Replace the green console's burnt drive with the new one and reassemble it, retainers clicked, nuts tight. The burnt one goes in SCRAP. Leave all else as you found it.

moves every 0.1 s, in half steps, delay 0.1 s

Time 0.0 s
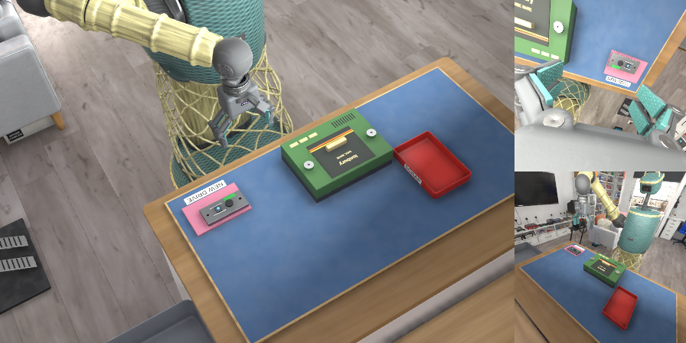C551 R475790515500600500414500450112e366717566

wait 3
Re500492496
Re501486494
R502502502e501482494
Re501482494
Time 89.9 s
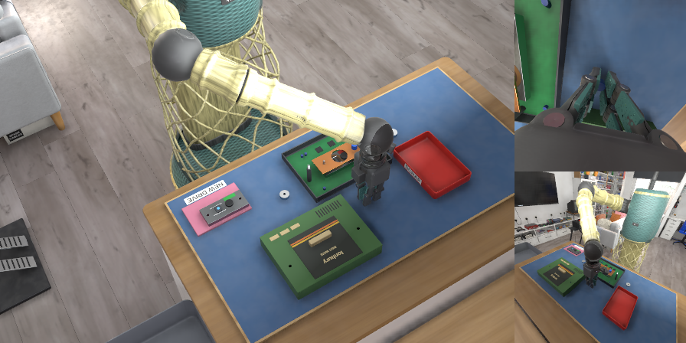C551 R550847503500600500547501412011e443743533

R500504500
hold
hold
R500502500500500500521
hold
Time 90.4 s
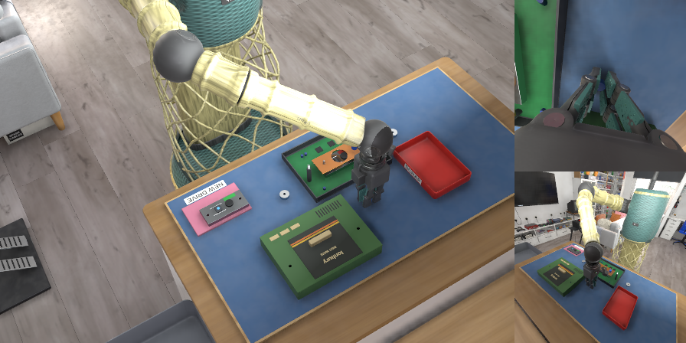C551 R550847503500600500547500412011e443743533

hold
hold
R500492500
R500474502
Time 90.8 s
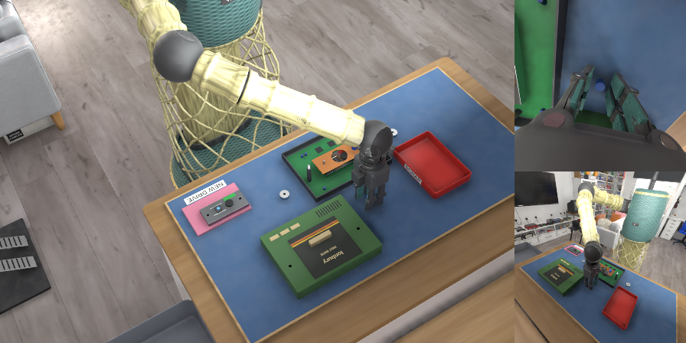C551 R550848503500600500547500412032e443743533

R500448502e486474502
R499420506e485460504
R498412518e481448508
R496418538e479448508
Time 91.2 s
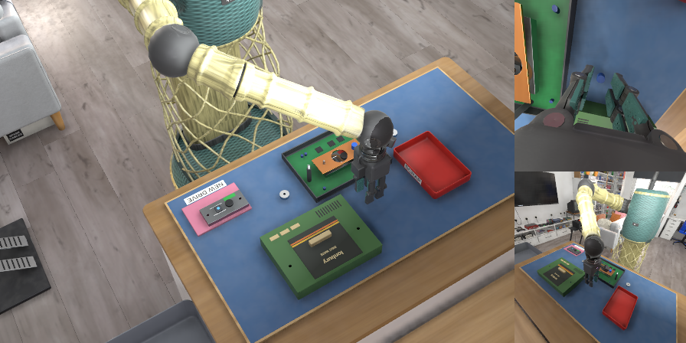C551 R549834503500600500547500412032e440734534

R491438563
R487460583
R485482597e481458510
R486498603e485472506
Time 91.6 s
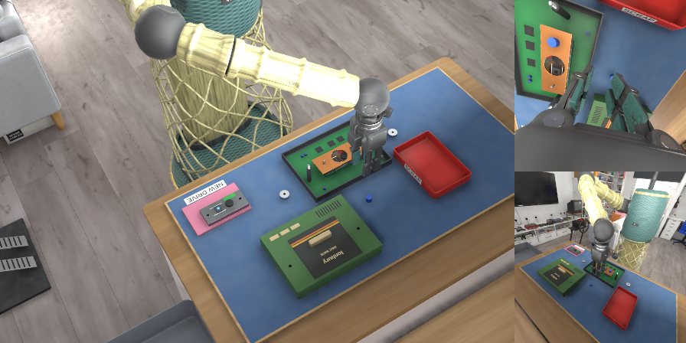C551 R547823518500600500547500412032e435724536

R487514595
R487532579
R492546553
R497552526e509524493
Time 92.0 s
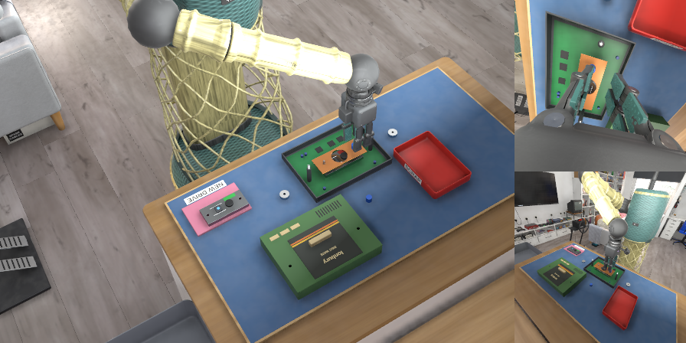C551 R544827537500600500547500412032e435721537

R499548506
R500534500
R500516500
R500506502
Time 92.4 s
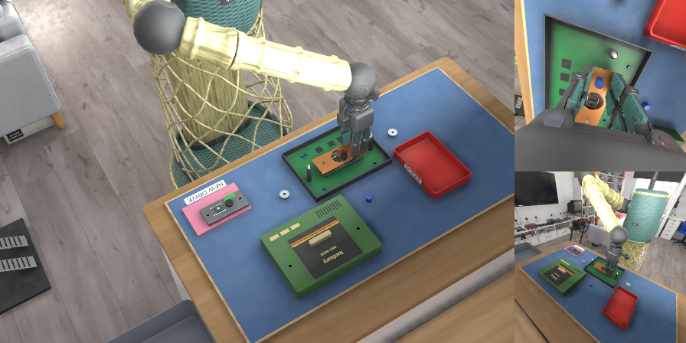C551 R544836538500600500547500412032e436725536

hold
hold
hold
hold
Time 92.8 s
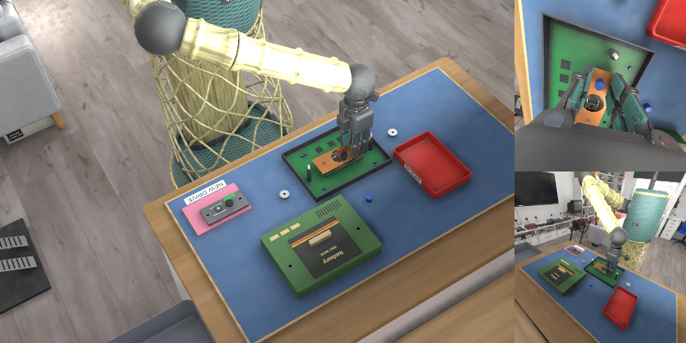C551 R544837539500600500547500412032e436725536

R500500500500500500474
R500500500
hold
hold
hold
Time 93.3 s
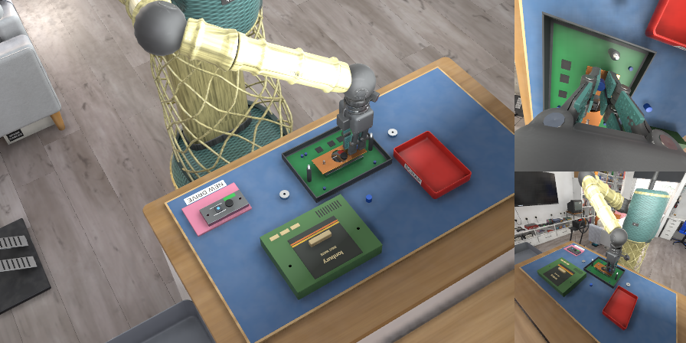C551 R544837539500600500547501412011e436725536

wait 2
R502492500
R502486500
hold
R500486500
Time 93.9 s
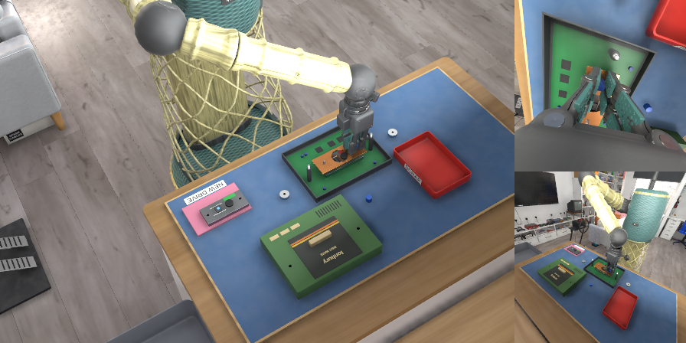C551 R544836539499600501547501412011e436724536

hold
hold
hold
hold
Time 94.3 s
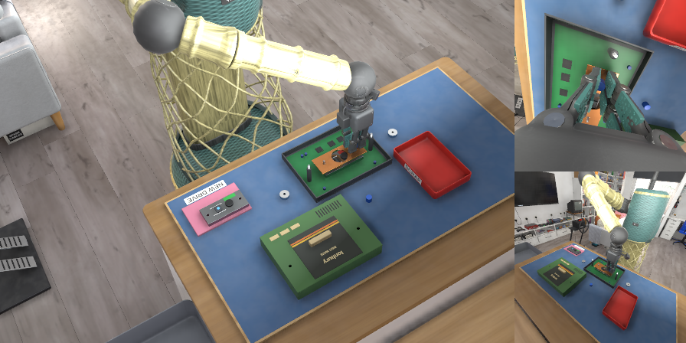C551 R544835538500600500547501412011e436724536

R500482500
R502464498
R509450489e493482505
R519448474e502492504
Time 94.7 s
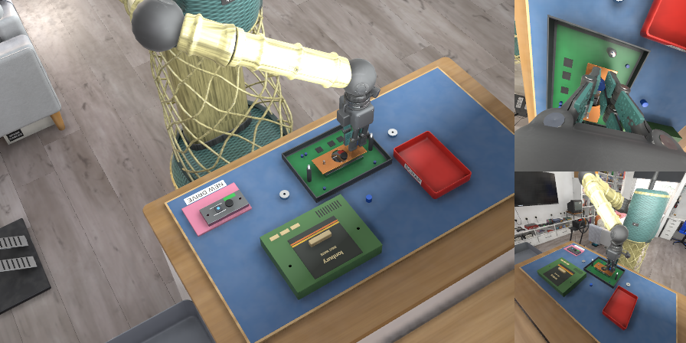C551 R544830538500600500547500412011e435721537

R536460448e518508502
R550478429e536522502
R557496420e548534503
R557510420e554544504
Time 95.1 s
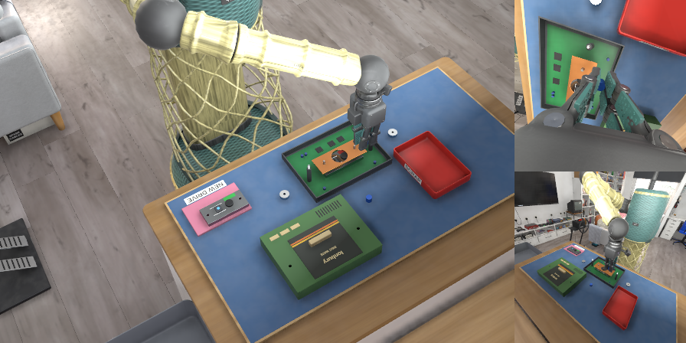C551 R553822526499600501547501412011e442725537

R550532429e552554502
R541554444e546558501
R526574465e536556500
R514584479e524552499
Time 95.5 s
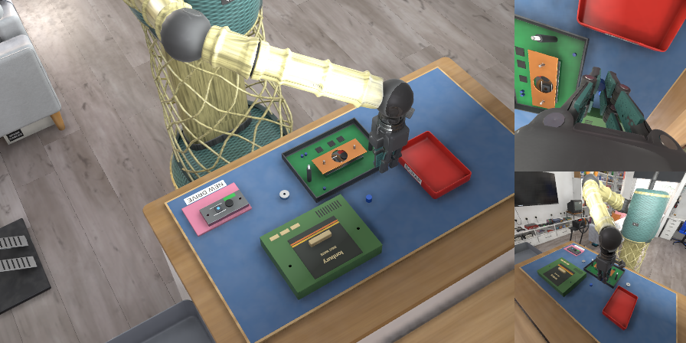C551 R562831512499600501547502412011e452738538

R505576493e514540498
R500558500e508530497
R500536502e502522496
R500522502e502514498
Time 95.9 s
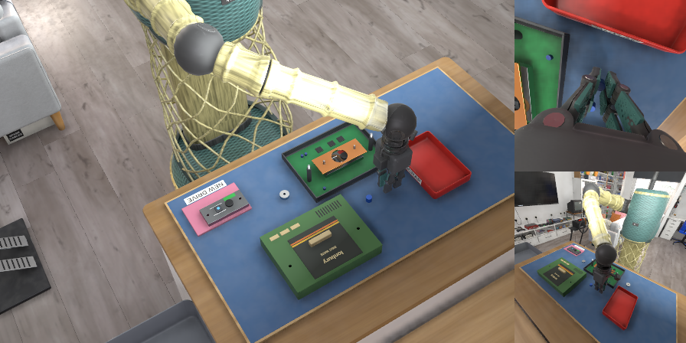C551 R563845510500600501547501412011e455745537

R500512500
hold
hold
R500502502
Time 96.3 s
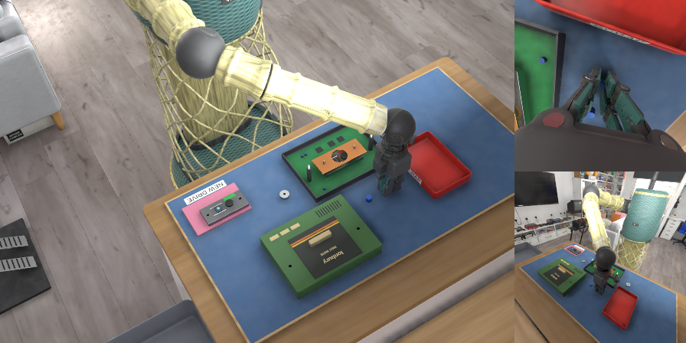C551 R564847510500600500547500412011e455746537

hold
hold
R500502500500500500540
R500502500500500500540
R500500500500500500540
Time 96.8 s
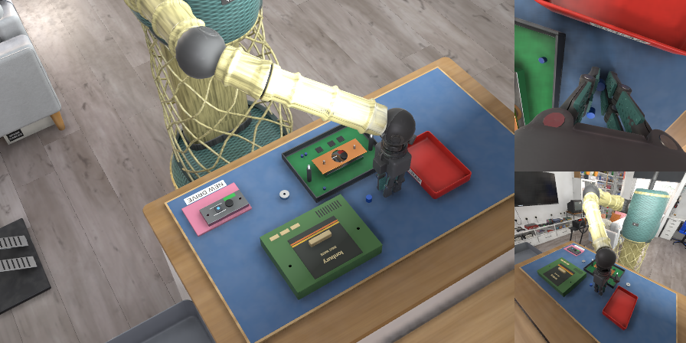C551 R563848510500600500547500412034e455746537

R500500500500500500534
hold
hold
R500488500
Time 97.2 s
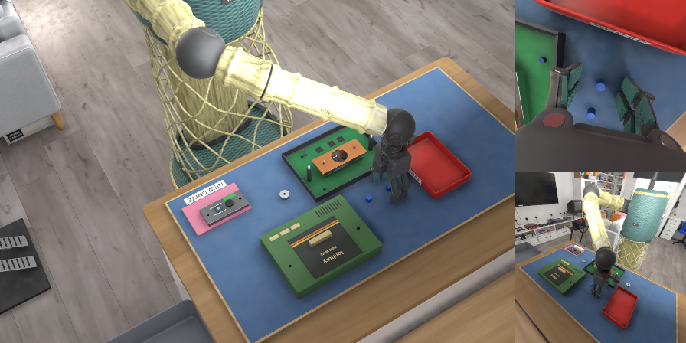C551 R563848510500600500547500412068e455746537

R502470500
R500444502
R495418506e482456502
R482408514e466444500
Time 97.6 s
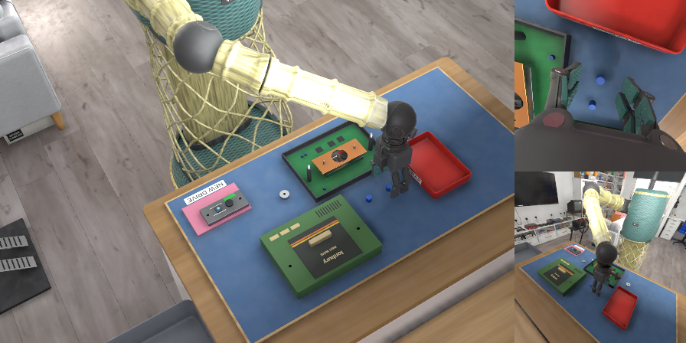C551 R563836511500600500547500412068e453739538

R463418528e450438496
R443440542e436440493
R427464554e424444491
R416486563e421452491
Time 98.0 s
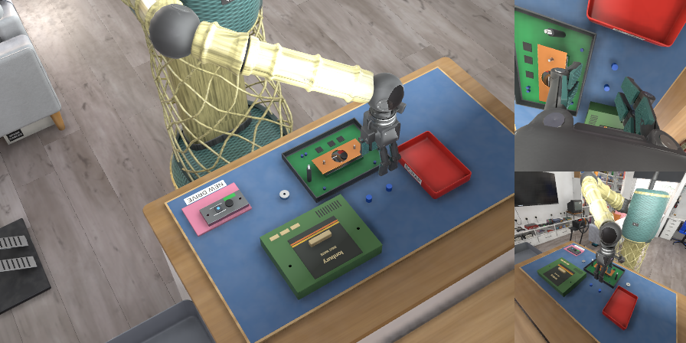C551 R552823519500600500547499412068e439726536

R412502566e420460493
R421520559e434476493
R438540547e457496491
R460556530e481514490
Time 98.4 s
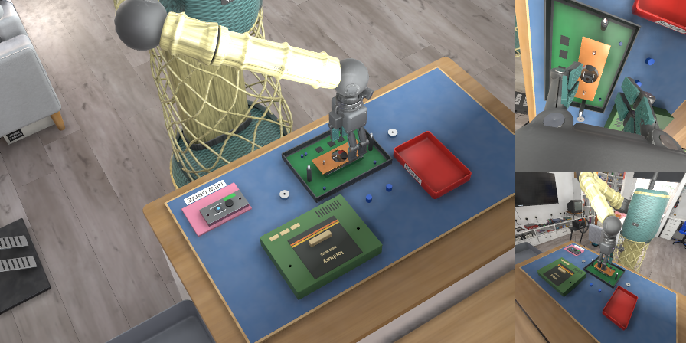C551 R536826531501600499547499412068e425720535

R482564514e501526490
R498554504e511526493
R502536500
R500520502
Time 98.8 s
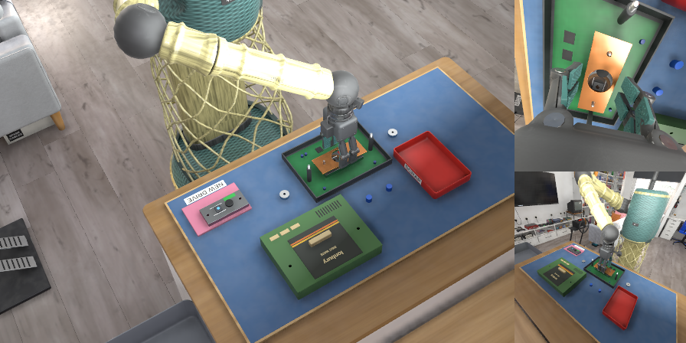C551 R533838533500600500547500412068e426725533

R500508502
hold
hold
R500500500
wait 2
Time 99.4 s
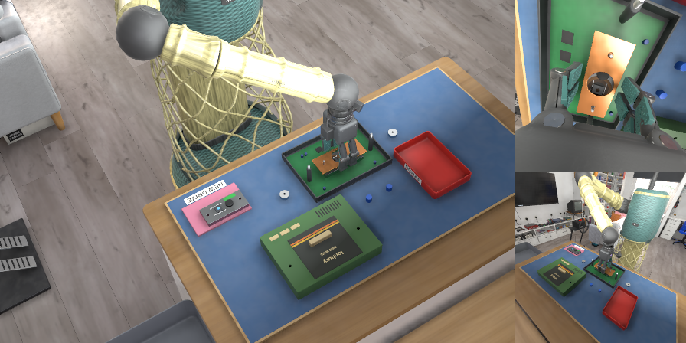C551 R533839533500600500547500412068e427725533

R502500500500500500479
hold
hold
hold
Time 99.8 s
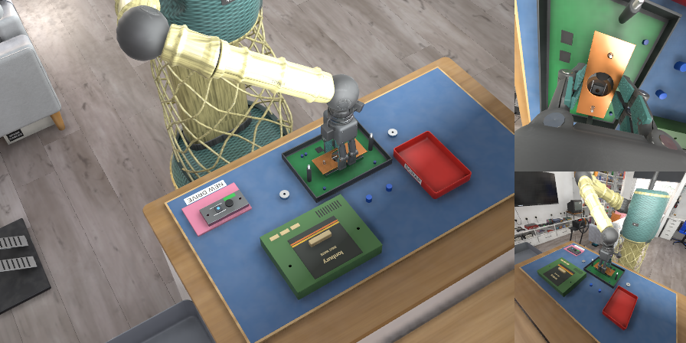C551 R533839533500600500547500412055e427725533

R500490500
R500472500
R502452498
R505438494e485474506
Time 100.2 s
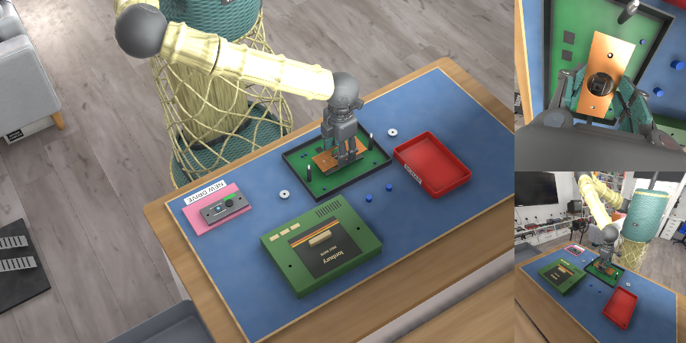C551 R533834533500600500547500412055e426722534

R517438478e496486504
R536452452e518500504
R552470431e538516502
R561486422e550528502
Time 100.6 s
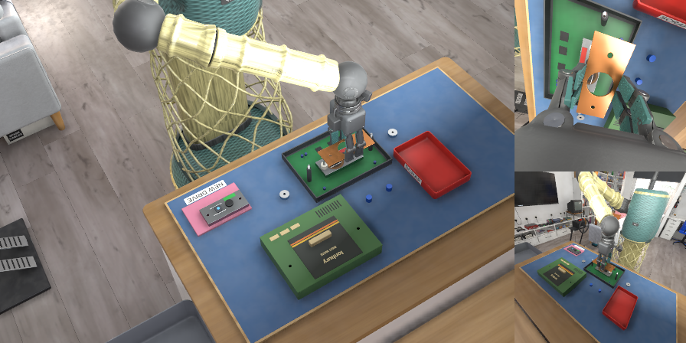C551 R540823523499600501547501412055e429722535

R564494419e558536503
R564498419e564540505
R562502416e568544508
R562510416e571552510
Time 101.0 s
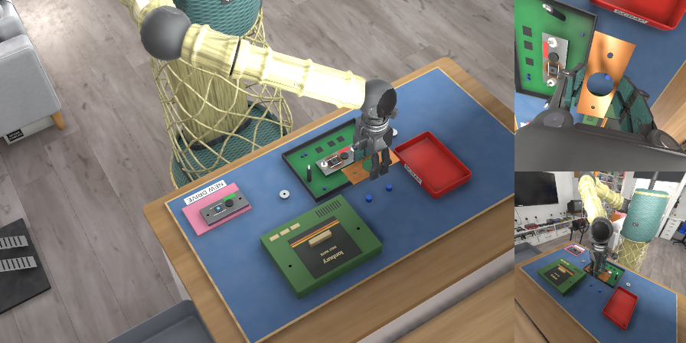C551 R554822506499600501547502412055e443731536

R559526422e575562513
R552544431e573566516
R540564448e559570515
R526582469
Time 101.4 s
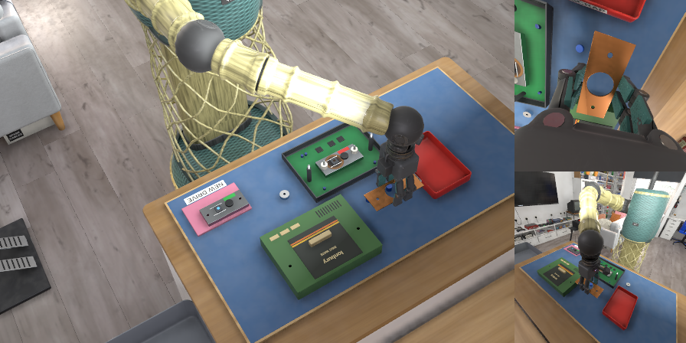C551 R565831491499600502547502412055e458746539

R512584485
R503570494
R500548500
R498532502
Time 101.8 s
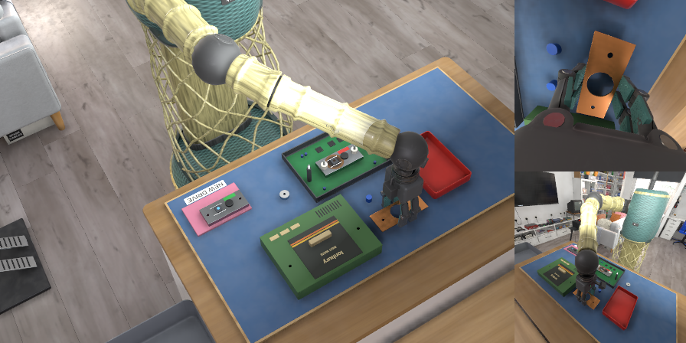C551 R566846489499600501547501412055e463755540

R500516502
R500508500
hold
hold
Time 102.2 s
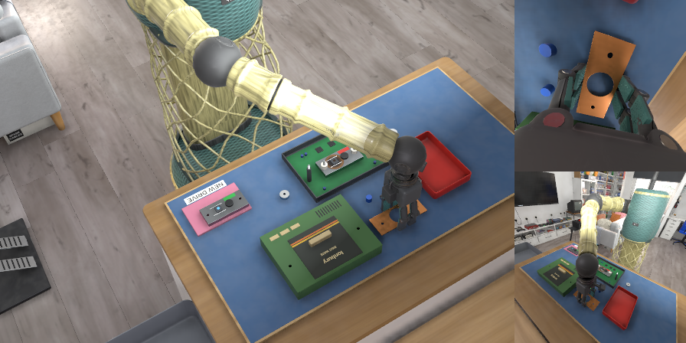C551 R566848489500600500547500412055e463756540

R500500500
R500500500500500500500
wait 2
R500500500500500500512
hold
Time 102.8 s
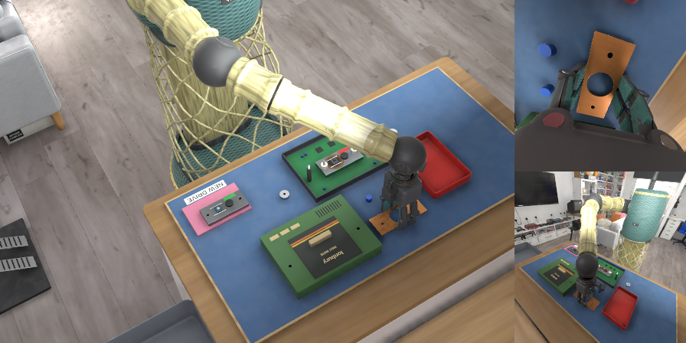C551 R566848489500600500547500412056e463756540

hold
hold
R502494502
R500480502
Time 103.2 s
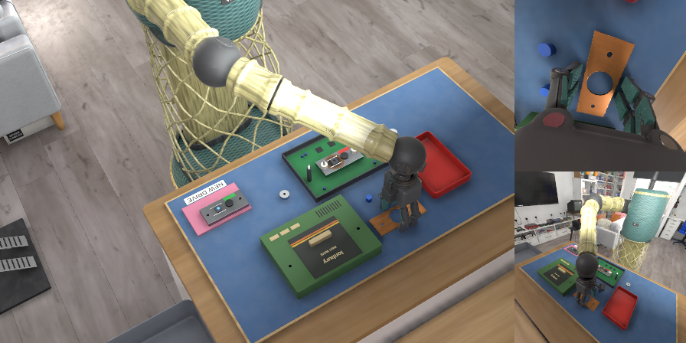C551 R566848489500600500547500412067e463756540

R500456502
R498428502
R495412511
R486414531e466436494
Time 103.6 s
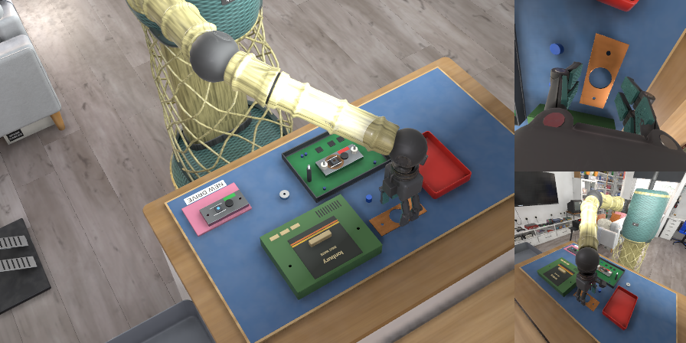C551 R566837489500600500547500412067e460746540

R476430554e455436489
R466452573e443434489
R460470586e443438491
R459486592e446446494
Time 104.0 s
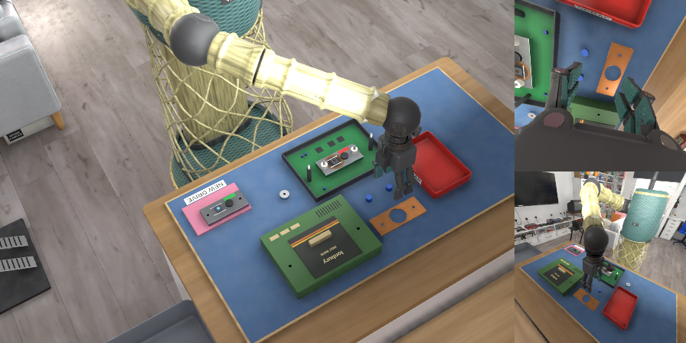C551 R560823502500600499547499412067e448732538

R457496596e452452497
R457502596e456458499
R457506596e462466500
R457512594e470472501
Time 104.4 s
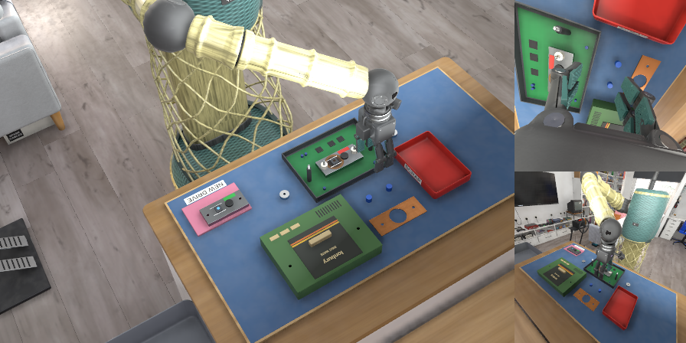C551 R551822522501600499547499412067e438722538

R462526582e480480502
R473544559e496498500
R484556536e505518494
R494558517e511528491
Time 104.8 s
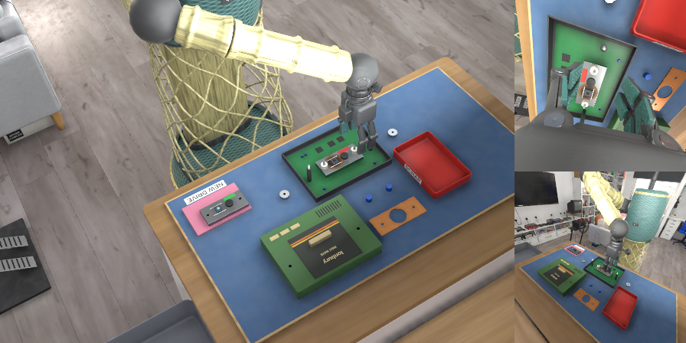C551 R544829537501600499548499412067e436720537

R497550506e513530491
R500534500e511520495
R500520500
R502508500
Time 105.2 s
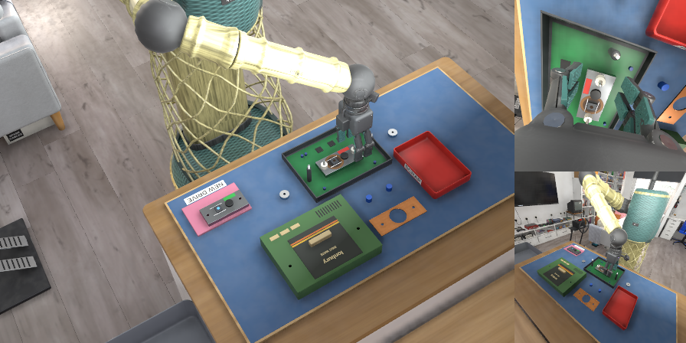C551 R544838538500600500547500412067e437724536

hold
R500500502
hold
hold
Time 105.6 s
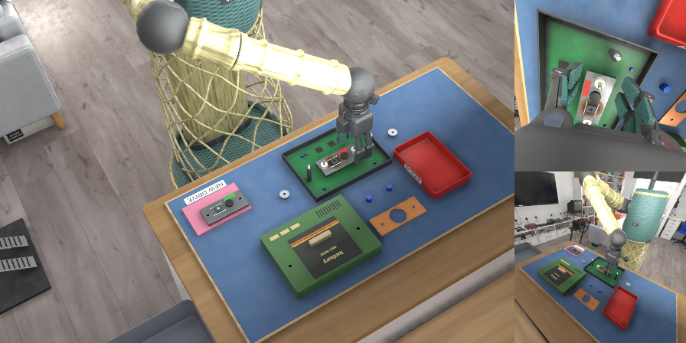C551 R544839539500600500547500412067e438725536

R500500500500500500460
R500500500500500500460
R500500500500500500460
R502500500500500500463
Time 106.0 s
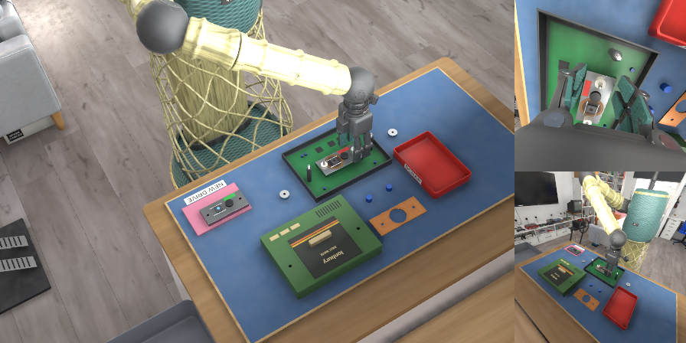C551 R544839538500600500547500412031e437725536

hold
hold
R500500502
R500484502
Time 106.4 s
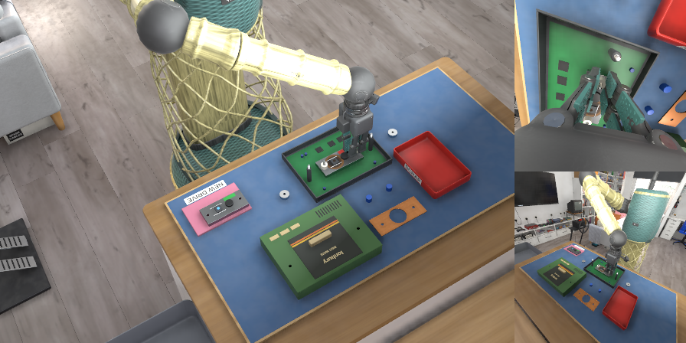C551 R544839539500600500547500412013e438725536

R500464500
R504442504e489474507
R507432513e491470509
R522440537e512468517
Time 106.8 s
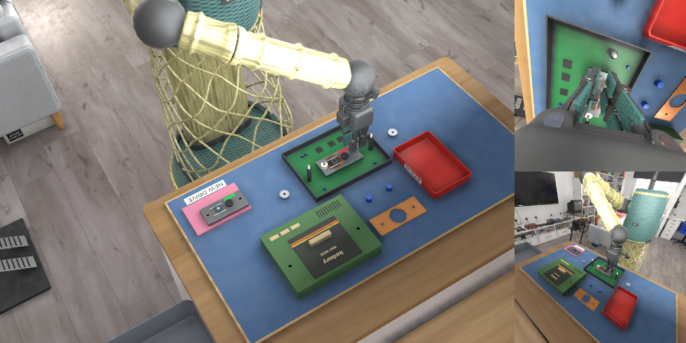C551 R544830539501600500547500412013e436719538

R541458567e537472524
R553478587500500502500e555482528
R556492591e563488531
R554514591e567498530
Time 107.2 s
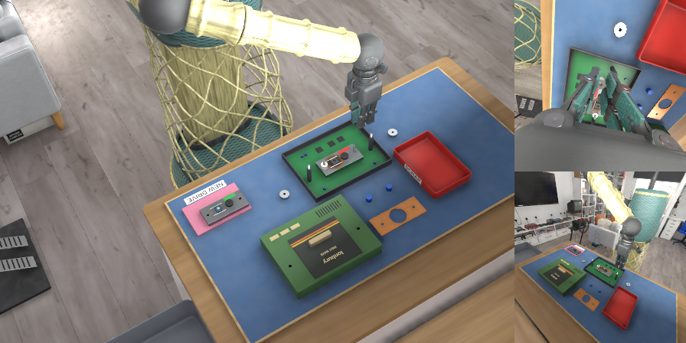C551 R553822554500600500548500412013e446714544

R549532584e566510526
R539556565e560524519
R527576543e551536510
R513580524e538540502
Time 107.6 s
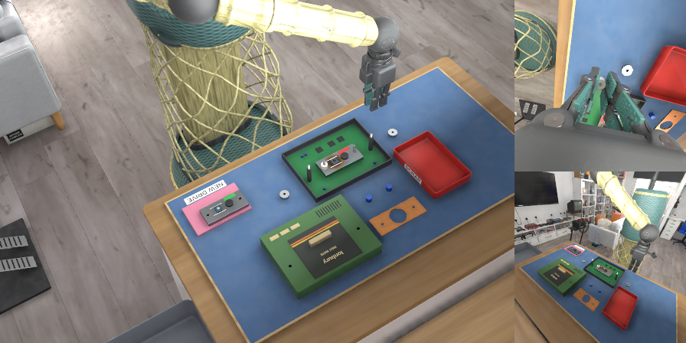C551 R563831570499600500547500412013e460719549

R503570506e523538497
R498550500
R498530500
R500516502
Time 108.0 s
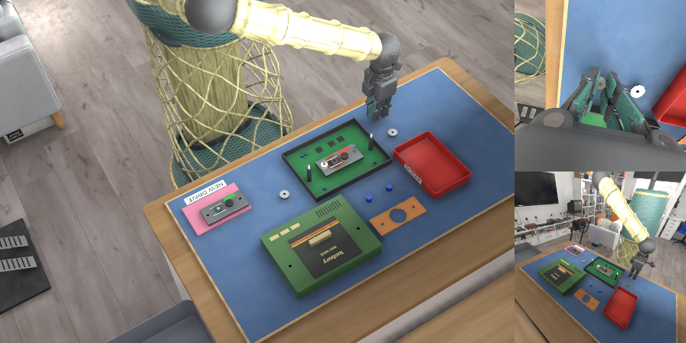C551 R564845572500600500547500412013e463725548

R500508502
hold
hold
R500502500500500500519
hold
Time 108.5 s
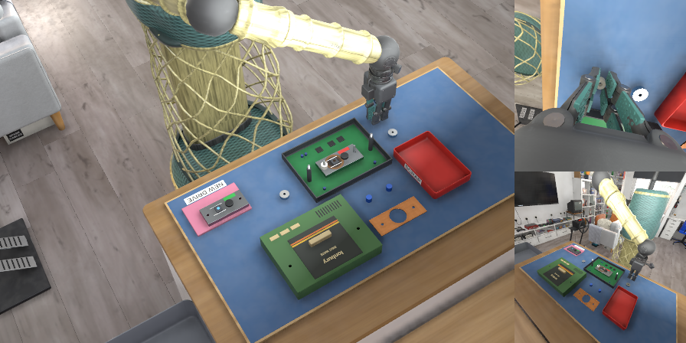C551 R564846572500600500547500412013e464725548

hold
hold
R500492502
R500476502
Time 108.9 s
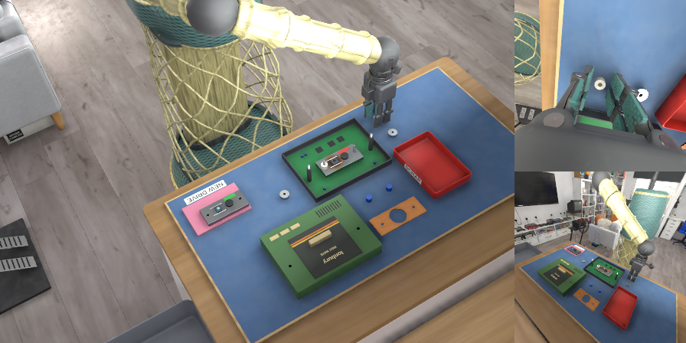C551 R564846572500600500547500412032e464725548

R498452500
R495426493e472464499
R486414484e458460495
R470422466e445462488
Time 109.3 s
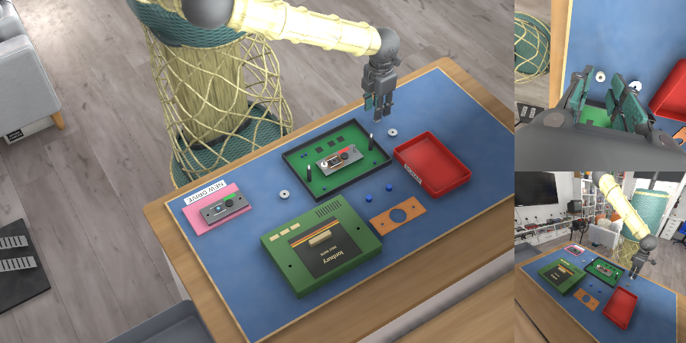C551 R563834571500600500548500412032e458718548

R454440448e434470480
R439462433e423482473
R432480426e421490473
R428492423e423498473
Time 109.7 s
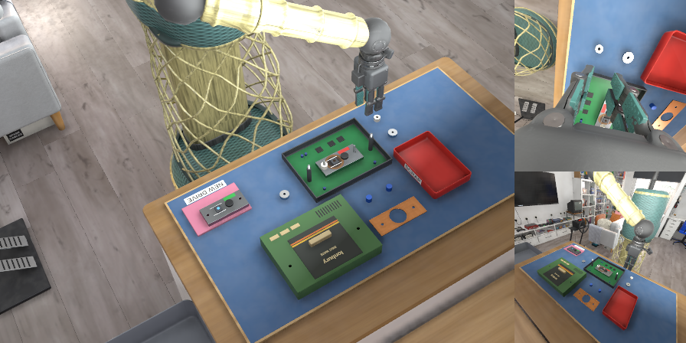C551 R552823559501600500547500412032e442713543

R428496423e425502473
R430498424e424504475
R428504423e426508477
R428510423e430514478
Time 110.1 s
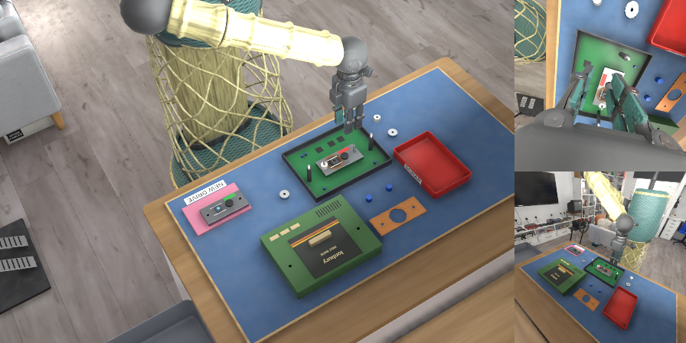C551 R536822542500600500547500412032e425714537

R435520430e440518481
R450538446
R468552464
R488558485
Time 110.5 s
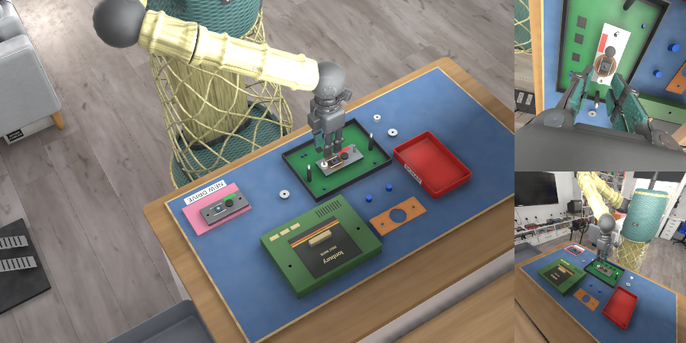C551 R524828528500600500547500412032e415719534

R498554498e511528489
R502536502
R500520502
R500510502
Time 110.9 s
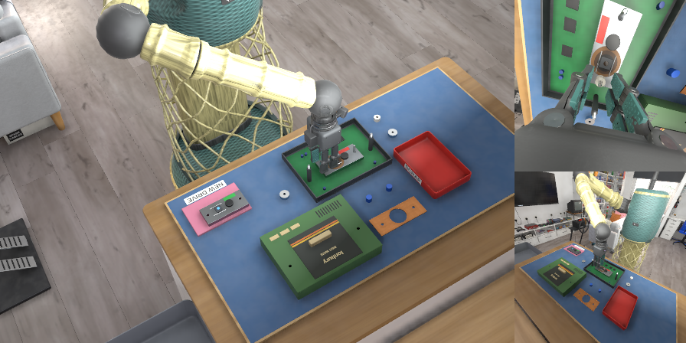C551 R523838527500600500547500412032e417723532

hold
hold
hold
R500500500500500500476
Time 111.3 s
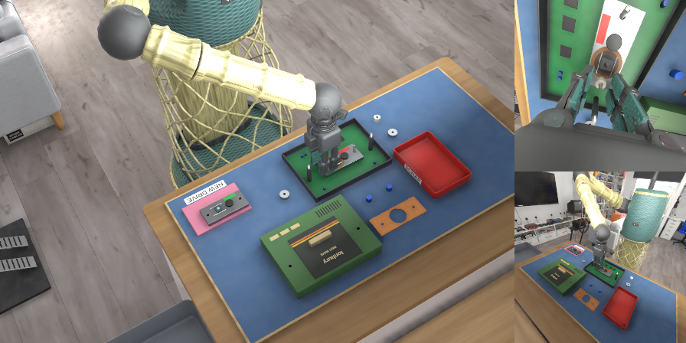C551 R523839527500600500547500412032e418723532

hold
hold
hold
hold
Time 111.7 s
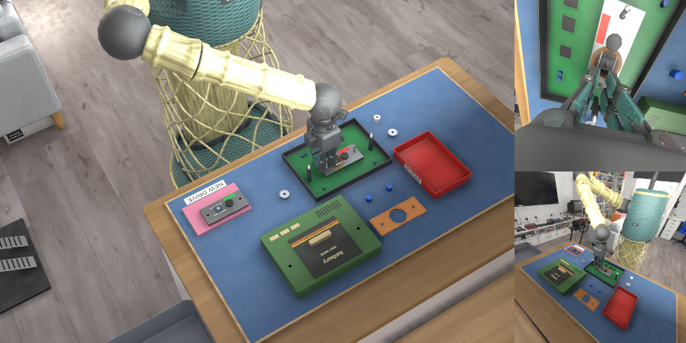C551 R523839527500600500547500412013e418723532

hold
R500492500
R500476500
R498454502
R492436501e475472509
R476432499e457472507
